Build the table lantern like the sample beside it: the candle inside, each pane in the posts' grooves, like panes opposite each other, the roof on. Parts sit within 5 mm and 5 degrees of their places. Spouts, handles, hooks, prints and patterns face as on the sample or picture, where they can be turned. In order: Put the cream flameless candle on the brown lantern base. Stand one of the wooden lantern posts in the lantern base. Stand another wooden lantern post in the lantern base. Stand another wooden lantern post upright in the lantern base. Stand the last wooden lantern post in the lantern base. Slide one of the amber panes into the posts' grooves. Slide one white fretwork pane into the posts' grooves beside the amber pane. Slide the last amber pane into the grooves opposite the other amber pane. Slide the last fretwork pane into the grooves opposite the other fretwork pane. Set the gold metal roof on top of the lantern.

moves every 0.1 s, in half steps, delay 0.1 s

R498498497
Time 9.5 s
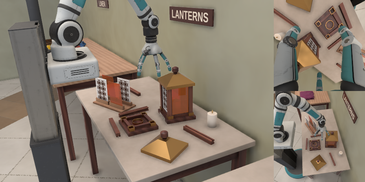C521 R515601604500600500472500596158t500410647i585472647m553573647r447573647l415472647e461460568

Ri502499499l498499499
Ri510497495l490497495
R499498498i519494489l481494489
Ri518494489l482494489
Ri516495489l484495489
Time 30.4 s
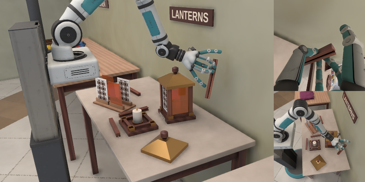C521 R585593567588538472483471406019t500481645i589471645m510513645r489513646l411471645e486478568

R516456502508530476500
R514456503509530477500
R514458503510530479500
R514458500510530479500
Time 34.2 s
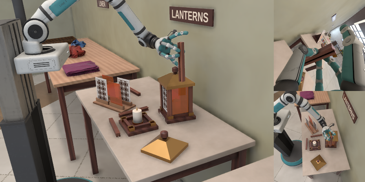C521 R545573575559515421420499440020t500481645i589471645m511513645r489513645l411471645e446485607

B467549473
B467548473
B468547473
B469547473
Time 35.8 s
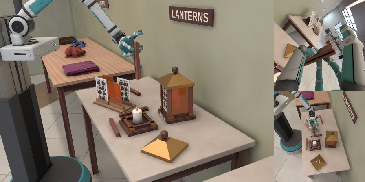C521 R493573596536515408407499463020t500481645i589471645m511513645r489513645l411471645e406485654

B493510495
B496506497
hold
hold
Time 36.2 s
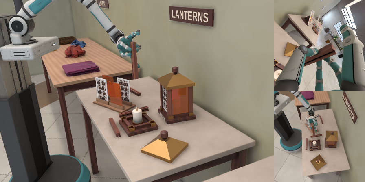C521 R491573598535515407406499465020t500482645i589471645m511514646r489514646l411471645e403485657

hold
R497502499
R496514501e501518502
R496530501e500536500
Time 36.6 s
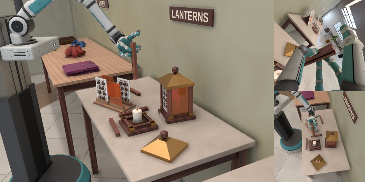C521 R491573597535516407406499465020t500482645i589471645m511514646r489514646l411471645e403485657

R497544499e502548499
R499552498t500521486m501486494r501485493e506552498
R498546497e504548499
R496540498e502544499
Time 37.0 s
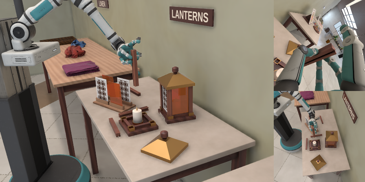C521 R491583598535516407406499465020t500482645i589471645m511514646r489514646l411471645e404494657

R496538498e500542500
R497540499e502544499
R499538498e500542500
R496538498e500542500
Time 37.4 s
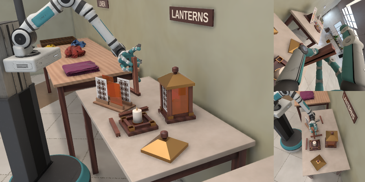C521 R491593597535515407406499465020t500482645i589471645m511514646r489514646l411471645e404503657

R496530498e497536499
R497516499e496524501
hold
hold
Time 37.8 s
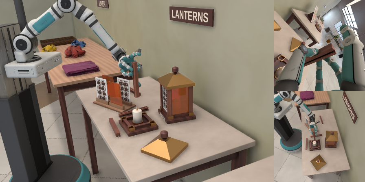C521 R491599598535515407406499465020t500482645i589471645m511514646r489514646l411471645e403511657

Rm500486494
R498500497
hold
R504510492
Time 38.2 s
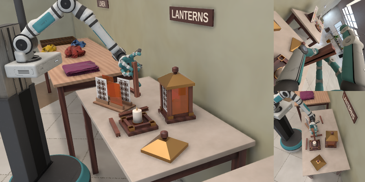C521 R491599597535515407406499465020t500482645i589471645m511514646r489514646l411471645e403511657

R518528483
R534550472
R547566462
R550574457502502499500
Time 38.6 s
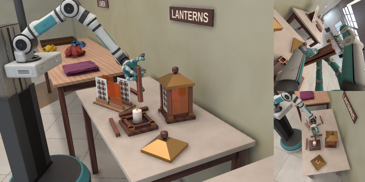C521 R495605594534516407406499465020t500482645i589471645m511514646r489514646l411471645e408517656

R552576458
R544568466
R530556473500500500500
R518544483t500521487m499486493r502484492
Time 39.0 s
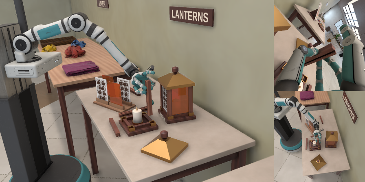C521 R507623585533516407406500467020t500482645i589471645m511514646r489514646l411471645e416537651

R509534492
R504520495
R499508496
hold
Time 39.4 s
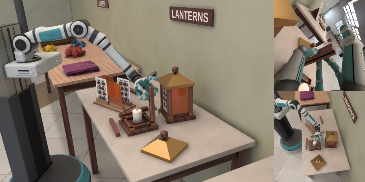C521 R509629583533516407406499467020t500482645i589471645m510514646r489514646l411471645e418546650

hold
hold
hold
R497502499503504501500
R496506501507508503500
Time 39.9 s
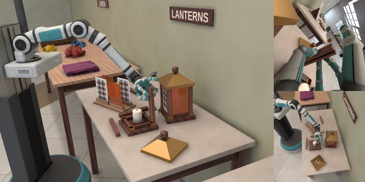C521 R509630583533516407406499467020t500482645i589471645m510514646r489514646l411471645e418546650

R496506501
R497504499
R497506499
R497508499
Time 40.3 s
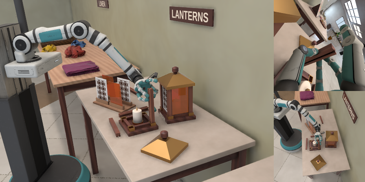C521 R509632583530519406405499470020t500482645i589471645m510514646r489514646l411471645e418547650

R497512499
R497514499
R497512499
hold
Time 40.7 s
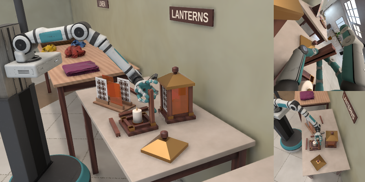C521 R509633583530519406405499470020t500482645i589471645m511514646r489514646l411471645e418549650

R496508498
hold
R496506498t500516491m497490495r501488495
R496500498t500506497m499496498r500496498
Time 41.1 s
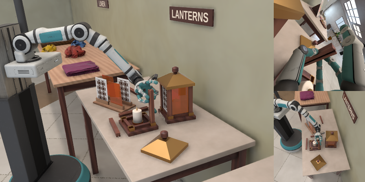C521 R509634583530519406405500470020t500482645i589471645m512514646r490514646l411471645e419550650

R496498498t500499500m500501500r499500500
R496496498501500502500r499500500
Rm501500500r499500500
Rt500500499m501500500r499501500
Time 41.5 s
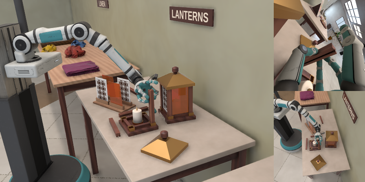C521 R509634583530519406405499470023t500480645i589471645m512515646r489515646l411471645e418549650

Rt500498500m503502500r498502500
Rt500492500i508497496m506507500r494507500l492497496
Rt500486501i515495491m507510500r493510500l487496492
Ri516495490m506510501r493510501l484495490
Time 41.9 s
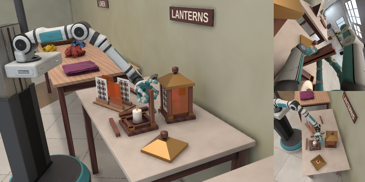C521 R509633583530519406405499470029t500477645i590471644m514517646r487518646l409471645e418549650

Rt500494501i514496490l487496491
R498496497i510497493l489496492
R498482497i507498494l493497494
R497466499l495498496
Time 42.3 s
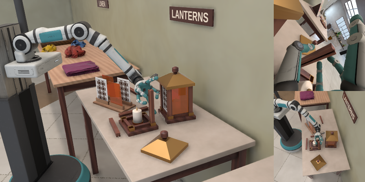C521 R509633583530519406405499470052t500466647i610464632m520527647r480527647l391465633e418549650

R497450499i502499498
R496442498
R486444493l499500499
R473454489
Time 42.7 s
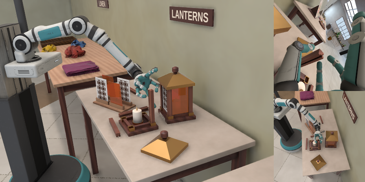C521 R509622583530519407405499469052t500466647i612463629m520527647r480527647l389464631e417541650

R465478487
R465502487
R477518491
R491520497
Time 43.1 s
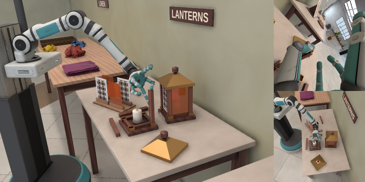C521 R503619581530519407405499469052t500466647i612463629m520527647r480527647l389464631e414533649

R494522499
R494526499
R494528499
R494528499
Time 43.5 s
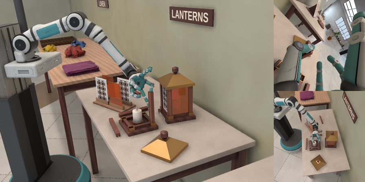C521 R502622581530519406405500470052t500466647i612463629m520527647r480527647l389464631e415535648

hold
hold
R496518498
R496510498
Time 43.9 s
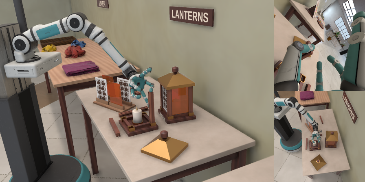C521 R502623581530517406405502470052t500466646i612463629m520527647r480527647l389464631e415537648

R496494498
R496478501
R493472514502496503500
R491478533507492500500
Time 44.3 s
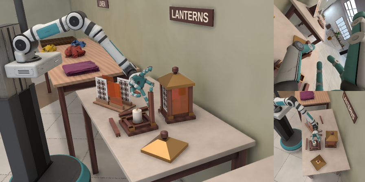C521 R502620581530519407405499469052t500466647i612463629m520527647r480527647l389464631e414534648

R490484546512486497500
R488488551518478495500
R487490557522474493500
R485492560524474493500
